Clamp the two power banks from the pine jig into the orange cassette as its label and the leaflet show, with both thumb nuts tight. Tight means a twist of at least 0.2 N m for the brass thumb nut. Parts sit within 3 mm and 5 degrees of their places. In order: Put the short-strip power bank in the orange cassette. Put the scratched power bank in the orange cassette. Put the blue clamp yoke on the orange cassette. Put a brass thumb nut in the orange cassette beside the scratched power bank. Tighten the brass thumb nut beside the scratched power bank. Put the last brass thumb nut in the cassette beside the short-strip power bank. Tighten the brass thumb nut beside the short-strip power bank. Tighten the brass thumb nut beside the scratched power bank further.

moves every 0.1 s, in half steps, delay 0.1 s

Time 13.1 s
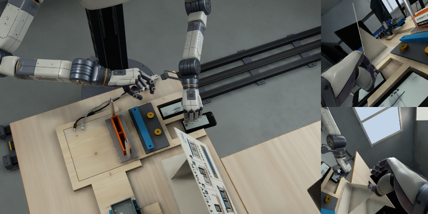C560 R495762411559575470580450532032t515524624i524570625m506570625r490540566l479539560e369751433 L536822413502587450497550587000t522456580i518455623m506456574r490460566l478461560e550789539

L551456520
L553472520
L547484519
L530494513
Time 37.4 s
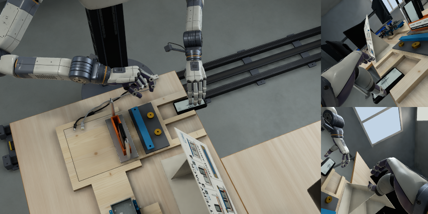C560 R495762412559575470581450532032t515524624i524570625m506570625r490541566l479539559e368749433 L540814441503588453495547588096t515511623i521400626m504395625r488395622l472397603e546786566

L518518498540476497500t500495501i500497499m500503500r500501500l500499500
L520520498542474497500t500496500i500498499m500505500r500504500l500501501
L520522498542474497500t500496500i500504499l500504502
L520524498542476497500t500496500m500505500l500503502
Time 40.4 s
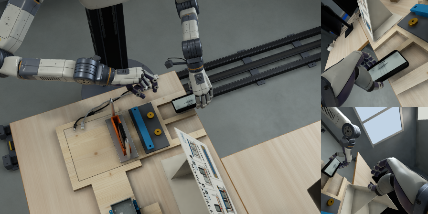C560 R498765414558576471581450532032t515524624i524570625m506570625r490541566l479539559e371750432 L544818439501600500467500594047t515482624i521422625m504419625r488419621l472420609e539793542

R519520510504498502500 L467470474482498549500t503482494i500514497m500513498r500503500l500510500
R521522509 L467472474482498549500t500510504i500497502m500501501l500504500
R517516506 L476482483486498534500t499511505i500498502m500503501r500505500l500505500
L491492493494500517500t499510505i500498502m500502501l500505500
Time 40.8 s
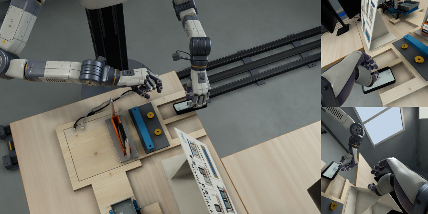C560 R502769416558577474581450532032t515524624i524570625m506570625r490541566l479539559e375753432 L537812434469594488465501594018t516464622i521434624m504429625r488423621l472426609e536794541

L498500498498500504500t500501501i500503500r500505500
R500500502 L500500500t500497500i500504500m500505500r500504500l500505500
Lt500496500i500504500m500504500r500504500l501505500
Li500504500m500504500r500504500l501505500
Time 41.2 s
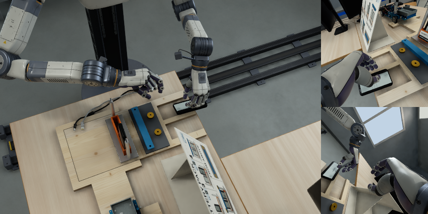C560 R502769416558577474581450532032t515524624i524570625m506570625r490541566l479539559e376754432 L536811433465593486465501594018t515468624i521437625m504434625r488429621l472432609e535794540

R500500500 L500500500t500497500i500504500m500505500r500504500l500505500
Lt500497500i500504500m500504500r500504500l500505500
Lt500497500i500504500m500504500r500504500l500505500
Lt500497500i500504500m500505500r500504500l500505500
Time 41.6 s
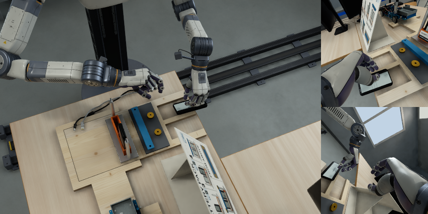C560 R502769416558577474581450532032t515524624i524570625m506570625r490541566l479539559e376754432 L536811433465593486465501594010t515465624i521441625m504439625r488434621l472438609e535794540

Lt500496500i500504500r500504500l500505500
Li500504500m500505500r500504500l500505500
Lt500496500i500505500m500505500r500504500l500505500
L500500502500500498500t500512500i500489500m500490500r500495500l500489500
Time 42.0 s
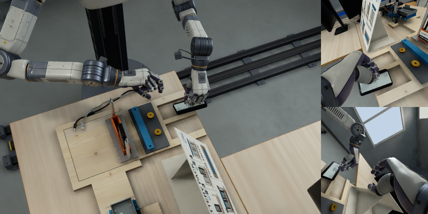C560 R502769416558577474581450532032t515524624i524570625m506570625r490541566l479539559e376754432 L536811433465593486465501594001t515461624i521446625m504444625r488439621l472445609e535794540

L502502504497500494500t500524500i500476500m500477500r500486500l500474500
L505506505497498488500t500533500i500467500m500471500r500472501l501469500
L507508509496498482500t500530500i500474501m500472500r500475501l498474498
L507508511494498481500i500481499m500483500l501486498
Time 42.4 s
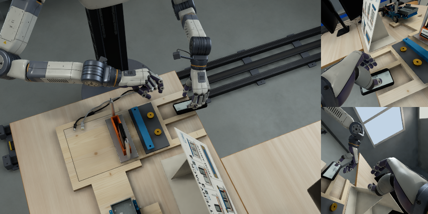C560 R502769416558577474581450532032t515524624i524570625m506570625r490541566l479539559e376754432 L537812434471594485465504593052t515487625i521419626m504420626r488419622l472417610e535794542

L507508511493498479500i500491499m500490499r500491499
L507510511493498479500m500496500l502496498
L507508511493498479500l500497499
L507510511495498478500
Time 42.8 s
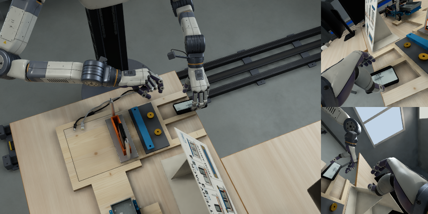C560 R502769416558577474581450532032t515524624i524570625m506570625r490541566l479539559e376754432 L539814436485597480465514593080t515501625i521406625m504406625r488406622l473407608e533795547

L507510511496498480500
L507510511494498481500
L507510511493498479500
L505510511493498479500
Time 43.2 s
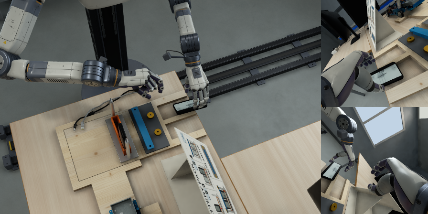C560 R502769416558577474581450532032t515524624i524570625m506570625r490541566l479539559e376754432 L541816438499597476466522591080t515501625i521406625m504405625r488405622l472405607e530795552

L507510511493498479500
L507510511493498479500
L507512511495498478500
L507512511496498480500
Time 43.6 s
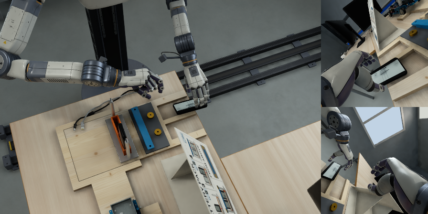C560 R502769416558577474581450532032t515524624i524570625m506570625r490541566l479539559e376754432 L543818440514595472469531590080t515501625i521406625m504405625r488405622l472405607e526795557

L505510509496498482500
L505506507497498488500
L502504504497500494500
hold
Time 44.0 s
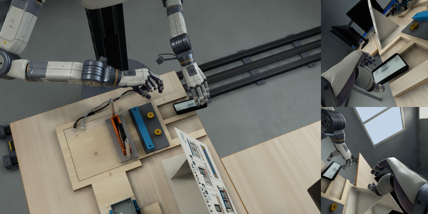C560 R502769416558577474581450532032t515524624i524570625m506570625r490541566l479539559e376754432 L544819442524592470471537588080t515501625i521406625m504405625r488405622l472405607e522795560

hold
hold
L502508496502500500500e508500497
L505520493e513500492
L509528491502498500500e513500490
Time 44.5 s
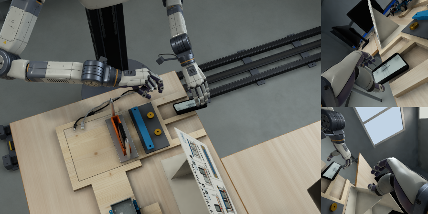C560 R502769416558577474581450532032t515524624i524570625m506570625r490541566l479539559e376754432 L545820442524592469472537589080t515501625i521406625m504405625r488405622l472405607e522795560

L511530491502498500500t500496500i500506500m500505500r500505500l500504502e507502489
L509528491
L507524491502500500500t500496500i500506500m500505500r500505500l500504502
L503514494t500496500i500506500m500505500r500505500l501507501
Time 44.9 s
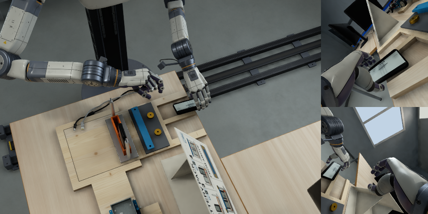C560 R502770416558577474581450532032t515524624i524570625m506570625r490541566l479539559e376754432 L546826440524592471471536589073t515498625i521411625m504409625r488409622l472408608e524795558

Lt500496500i500506500m500505500r500505500l501506501
Lt500496500i500505500m500505500r500505500l500503500
Lt500501500i500501500m500505500r500505500l499498499
Lm500505500r500505500l499497498
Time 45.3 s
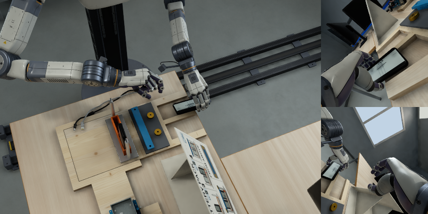C560 R502769416558577474581450532032t515524624i524570625m506570625r490541566l479539559e376754432 L547827439524593471471535589064t515495625i521416625m504415626r488415622l474417611e524795557

Lt500499500i500501500m500500499r500505500l499500498
Lt500486500i500506500m500501499l499502498
Lt501474498i500512499m500504499
Lt501468496i500515498m500507499r500504500
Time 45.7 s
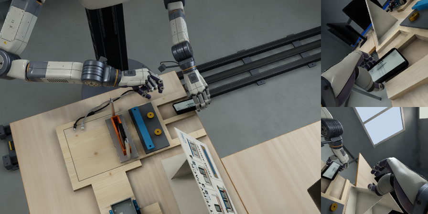C560 R502769416558577474581450532032t515524624i524570625m506570625r490541566l479539559e376754432 L547827439524593472471535589064t515495625i521417625m504417625r488419622l473419610e524795557

Lt501470496m500508499
Lt501470496i499517498m500509499r500505499l500501500
hold
hold
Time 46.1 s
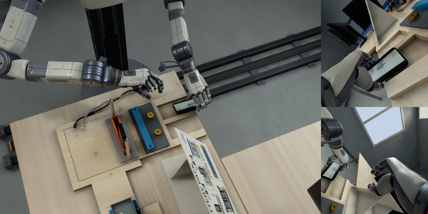C560 R502769416558577474581450532032t515524624i524570625m506570625r490541566l479539559e376754432 L547827439525593471471535589061t516493625i521418625m504418625r487419622l472420609e524795557

L498492500i500516498l500501500
R502502502 L496484498
R504504502 L494472499
R504504502502500502500 L492462497
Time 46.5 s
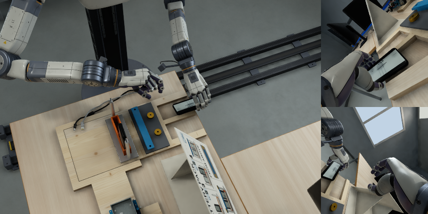C560 R503770416558577474581450532032t515524624i524570625m506570625r490541566l479539559e376754432 L547826439525593472471535589060t516493625i521418625m503418625r487419621l472421609e524795557

R504504502 L487456495499500506500
R504504502 L483458494498502514500
R506506503502498502500 L480462488497504529500
R506506503 L477468481499506542500
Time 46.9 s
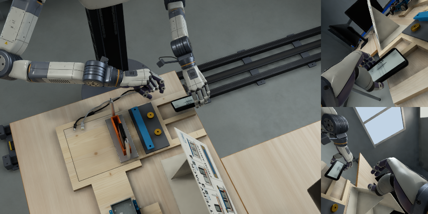C560 R504770416557578475581451532032t515524624i524570625m506570625r490541566l479539559e377754432 L544819438521593471470534589060t516493625i521418625m503418625r487419621l472421609e525795556

R508506503 L475470477498506551500
R508506503502500502500 L473472477496506553500
R506506503 L471472477496506553500
R506506503502500502500 L473474477496506553500
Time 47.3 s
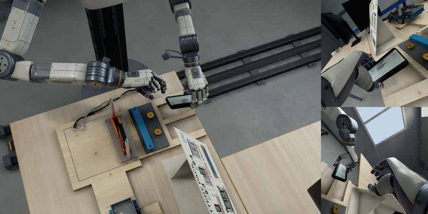C560 R505772417557579476581451532032t515524624i524570625m506570625r490541566l479539559e378755431 L538813434489595469464525590060t516493625i521418625m503418625r487419621l472421609e531795551

R506506503 L473474477496506553500t500469495
R506506503502498502500 L473476477496506553500
R506506503 L473476477496506553500
R506506503 L473478477498506551500
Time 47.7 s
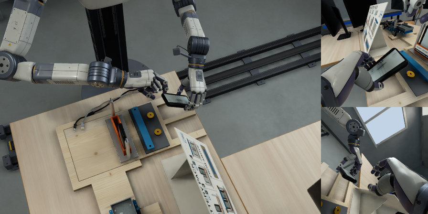C560 R506773418556580478582451531032t515524624i524570625m506570625r490541566l479539559e380756431 L531808429455584468461513591060t516493625i521418625m503418625r487419621l472421609e536794546

R504504503 L475480479497506545500
R504504502502500502500 L478484485497504539500
L485488490497502529500
R502502502 L489492493498502518500
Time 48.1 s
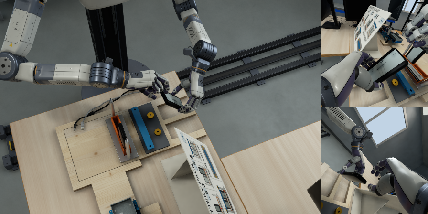C560 R507774418556580478582452531032t515524624i524570625m506570625r490541566l479539559e381756431 L525803425431565469462503592060t515493624i521418625m503418625r487419621l472421609e536794542

hold
L498498498500500504500
hold
hold
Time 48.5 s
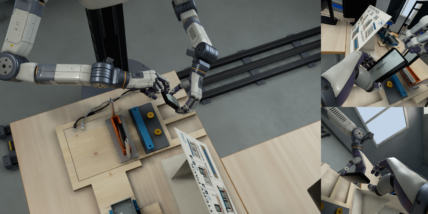C560 R508774418555581479582452531032t515524624i524570625m506570625r490541566l479539559e382756431 L523802424425559470463500593060t515493624i521418625m503418625r487419621l472421609e536794540

hold
R508512503500500502500
R515526506500502504500
R519536508
R519536508t500505500i500495500m500495500
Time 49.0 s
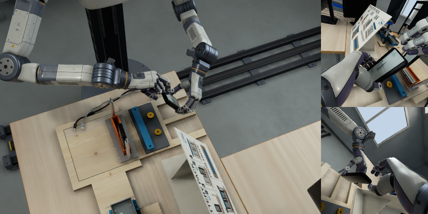C560 R510778419554582479583453530032t515524624i524570625m506570625r490541566l479539559e384759431 L523802424425559470462500593060t515493624i521418625m503418625r487419621l472421609e536794540

R519536508
R515532510t500505500i500495500m500495500
R509520505t500505500i500495500m500495500e508504501
Rt500504500i500495500m500495500
